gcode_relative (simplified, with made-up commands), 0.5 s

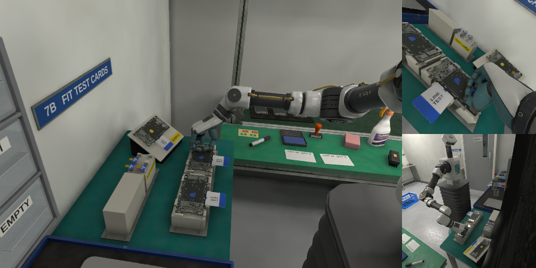R 444 -474 50, 5 20 -98, 94 32 11, 0, tips 17 35 107, 19 54 109, 7 44 69, -9 41 61, -21 40 55. Base. Camera 342 310 594, 11 -85 -51, -99 -16 4

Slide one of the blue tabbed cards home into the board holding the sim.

G91 G1 X0.4 Y-0.8 Z-1.1 A-0.2 B-0.1 C0.3 S0.4
